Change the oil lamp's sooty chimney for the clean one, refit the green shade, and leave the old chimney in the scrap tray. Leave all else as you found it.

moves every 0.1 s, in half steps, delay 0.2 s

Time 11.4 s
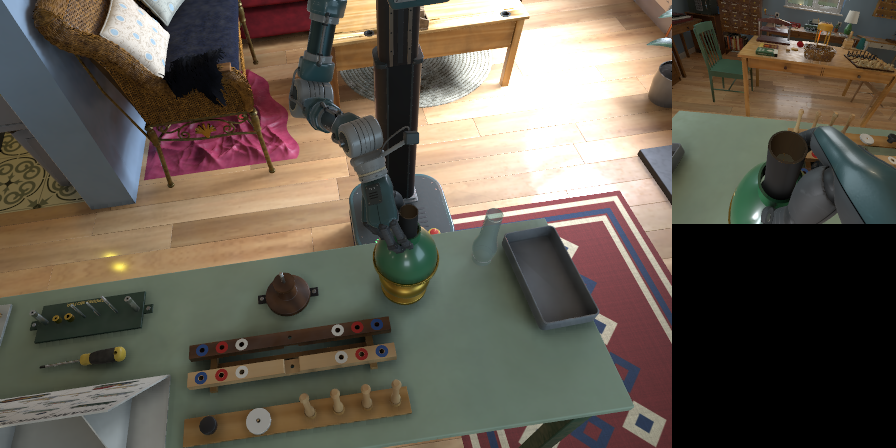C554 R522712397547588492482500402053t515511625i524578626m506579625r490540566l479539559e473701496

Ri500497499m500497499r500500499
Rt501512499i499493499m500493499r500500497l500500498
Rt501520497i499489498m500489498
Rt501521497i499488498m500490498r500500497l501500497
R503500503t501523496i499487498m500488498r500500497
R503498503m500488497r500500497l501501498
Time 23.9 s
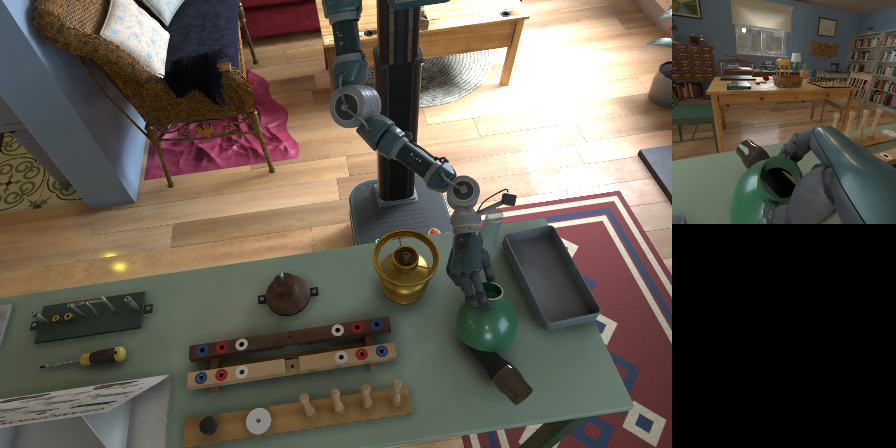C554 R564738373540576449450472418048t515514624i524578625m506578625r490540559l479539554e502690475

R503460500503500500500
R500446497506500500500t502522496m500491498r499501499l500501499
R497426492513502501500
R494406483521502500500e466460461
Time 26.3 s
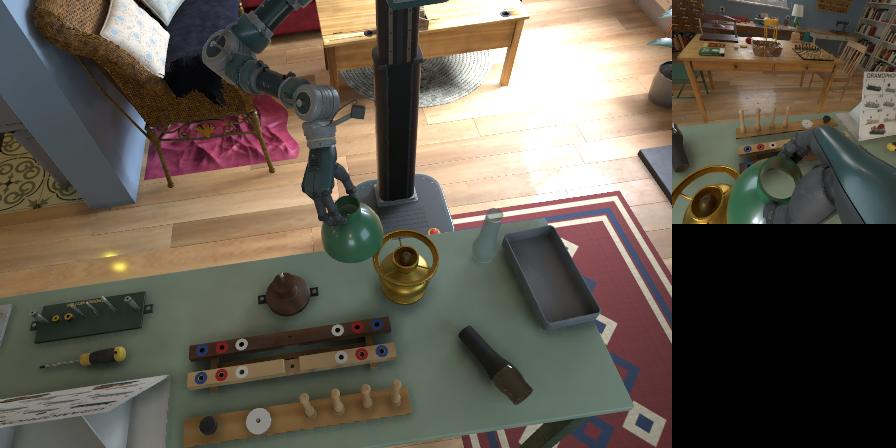C554 R489700407542588479456500410048t515514624i524578625m506578625r490543556l478541551e430668500

R493524507
hold
hold
hold
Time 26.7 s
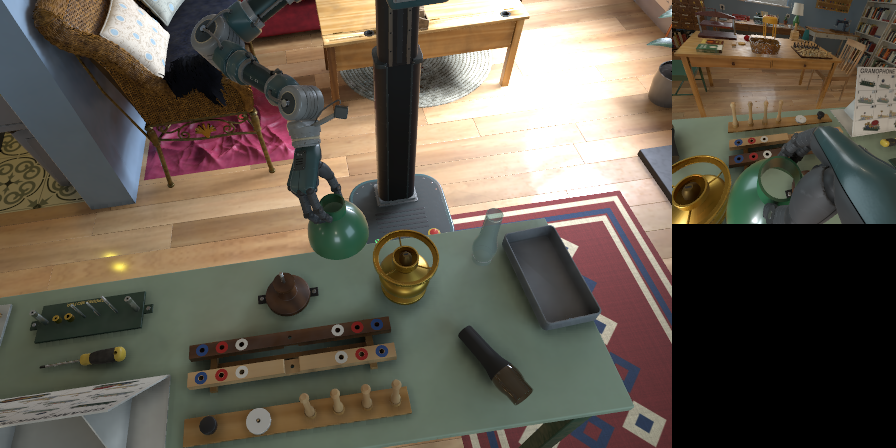C554 R483704410541589480456500410048t515514624i524578625m506578625r490543556l478541551e424663507

hold
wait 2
R507500504
hold
hold
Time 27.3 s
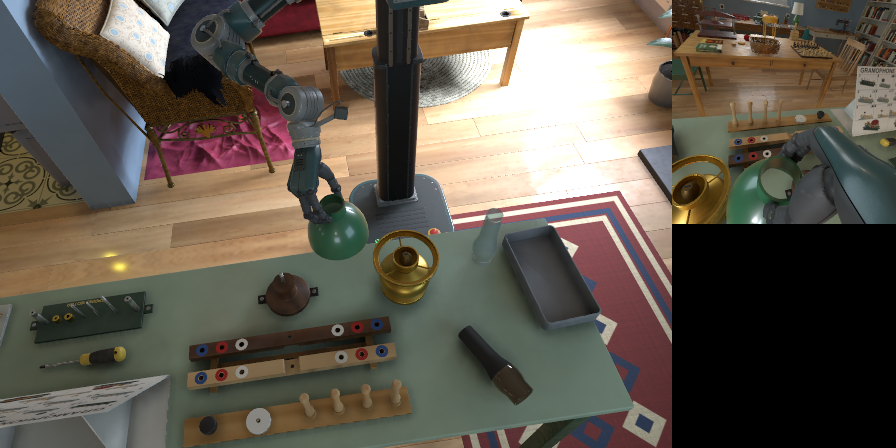C554 R483704410541589480456500410048t515514624i524578625m506578625r490543556l478541551e424663507

hold
R503508500502500504500
R504518498503500506500
R506536497503500508500
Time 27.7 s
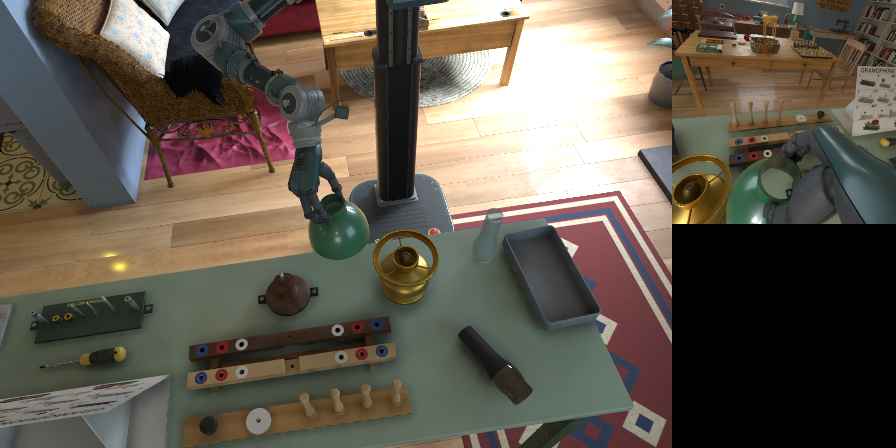C554 R484704410541589480456500410048t515514624i524578625m506578625r490543556l478541551e424663507

R506552497502500507500
R504568498
R503576503
R502580504
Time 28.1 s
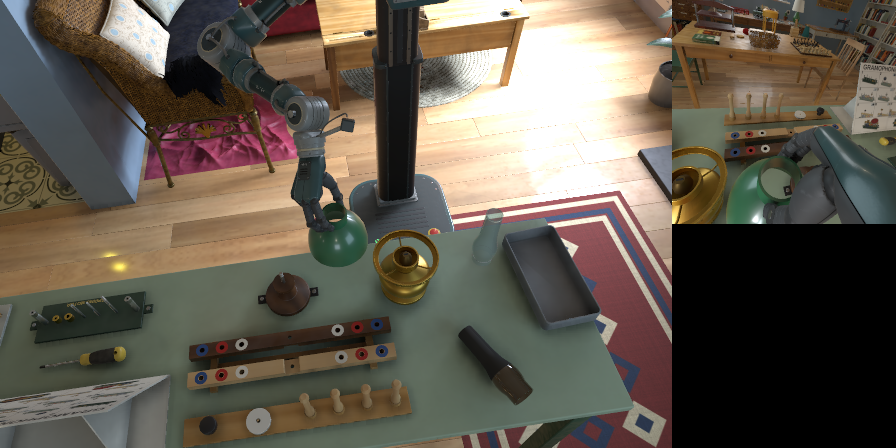C554 R484712409537591482456500410048t515514624i524578625m506578625r490543556l478541551e426667505

R504580504
R503580503
R504576504e510516509
R502564504
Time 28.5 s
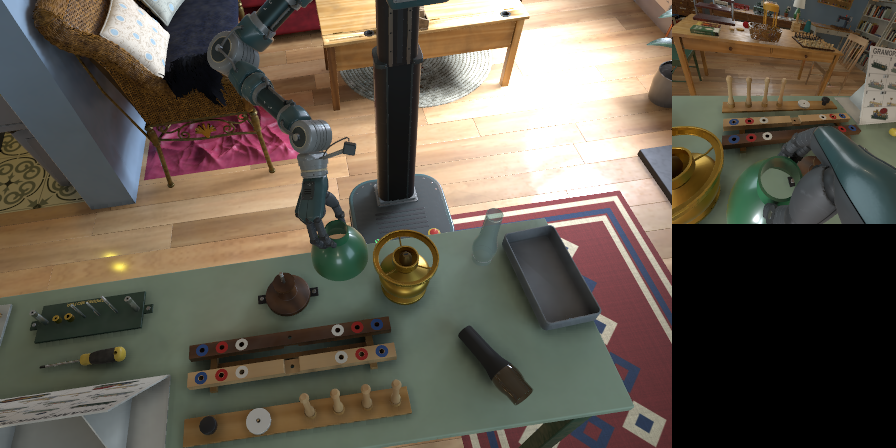C554 R484728409537591482456500410048t515514624i524578625m506578625r490543556l478541551e430674507

R503550503
R503538503
R504526504t502517498i499491499m499493499
R503516503t501506500i500497500m500497500
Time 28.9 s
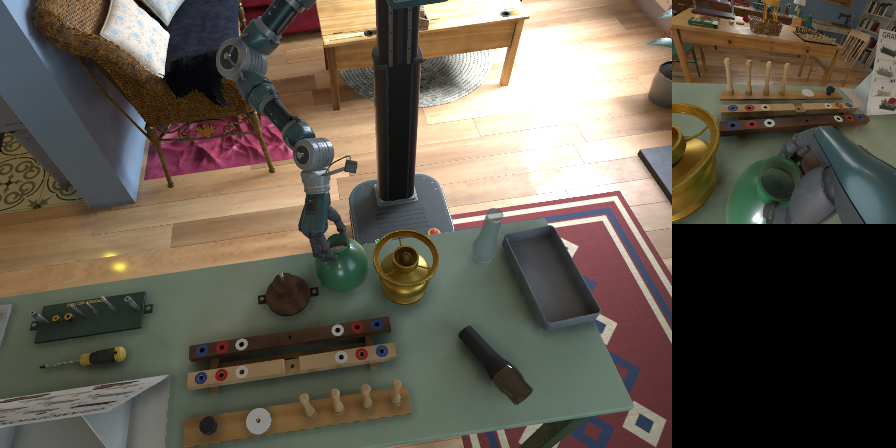C554 R484740409537591481456500410048t515514624i524578625m506578625r490543556l478541551e434679509

Rt500499500i500501500m500501500
R502510504501500501500i500501500
Rt499499500i500502500m500502500
Rt499498500i500503500m500502500
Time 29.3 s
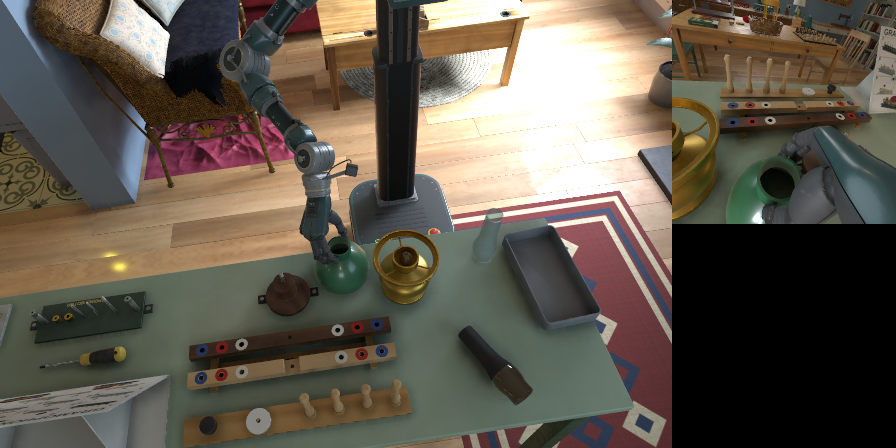C554 R484742409537591481456499410051t516512624i524579625m506579625r490543556l478541551e435681509

Rt499495500i500506500m500506500r500499501l500499501
Rt500489500i500511500m500512500r500499502l501498503
R503494503t500491500i500510500m500513500r500498506l501498505
R504482501m500507500r500499504
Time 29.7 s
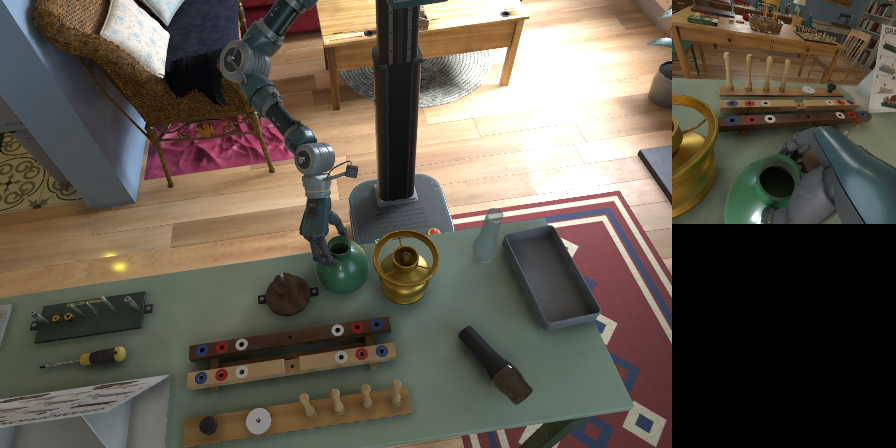C554 R484743409537591481456499410060t515508624i524584625m507584625r490542556l478541551e435681509

R504458501t500499500m500501500
R504430501r500498503l500501503
R503410503r500498503
R503402503r500499503l500500503
